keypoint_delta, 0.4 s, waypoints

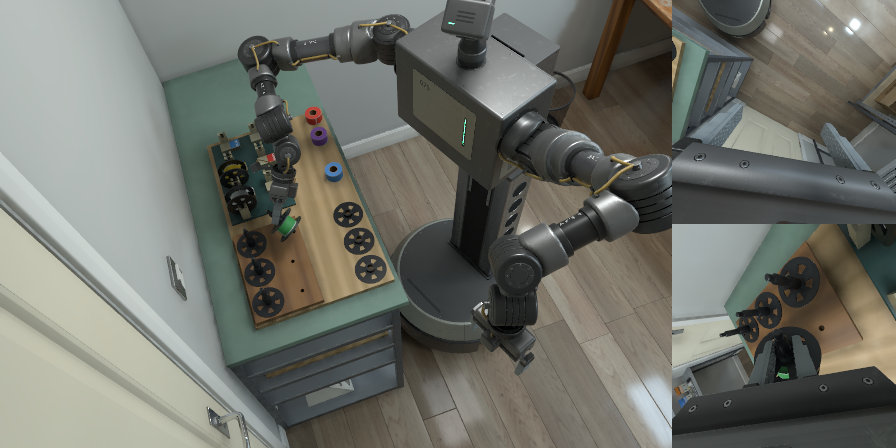R -332 1353 885, -28 82 -51, 2 53 85, 24. L 192 1136 400, 0 100 0, 61 0 -79, 110. Base. Camera 1500, -10 84 53, 99 12 0

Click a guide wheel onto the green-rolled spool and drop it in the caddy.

R465486563517523526546508504 L500500500
